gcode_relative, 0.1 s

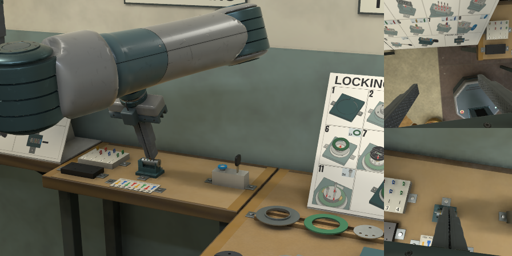R 694 -142 58, 40 -4 -91, -9 -100 0, 1. L 613 272 306, 0 0 -100, 0 -100 0, 128. Camera -635 -754 590, 89 34 -31, 35 -94 -2

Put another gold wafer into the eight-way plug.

T1 G91 G1 X0.7 Y-0.1 Z-0.3 A0.0 B1.1 C0.0 S0.9
